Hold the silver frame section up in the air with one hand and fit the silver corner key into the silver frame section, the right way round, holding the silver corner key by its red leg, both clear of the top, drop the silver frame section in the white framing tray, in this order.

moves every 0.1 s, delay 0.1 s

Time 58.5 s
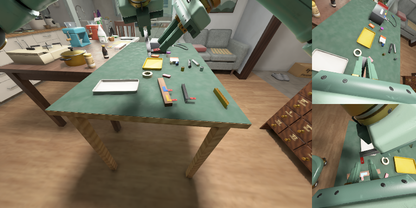C541 R506519342434573518488466593024e577513279 L491515365501568573599487510012e426501298

R526502494489498504500 L498502499499504501500
R521514496486498505500 L496505500499507502500
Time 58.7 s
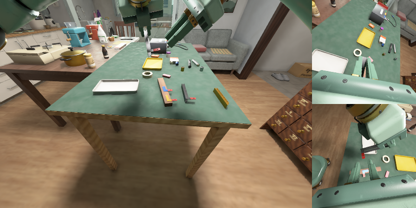C541 R512517341432572512487472595048e579513278 L491516365502568573599488509012e425502298

R519519498485497506500 L494509500498512503500
R517519498486497506500 L493512500498515503500
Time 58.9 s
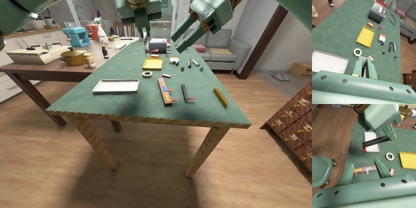C541 R516521340429570503487482597060e580516279 L490517365505569572599490503012e422504298

R514517498488498505500 L491514499498517503500
R511514498490498503500 L491514499498518504500
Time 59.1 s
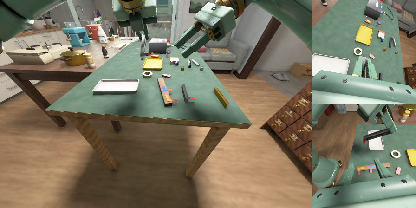C541 R520526340426567495485491599060e580518279 L488520365512571570599492491012e417507299

R508509498493499502500 L491514499497518504500
R504505498496499501500 L491514499497518504500
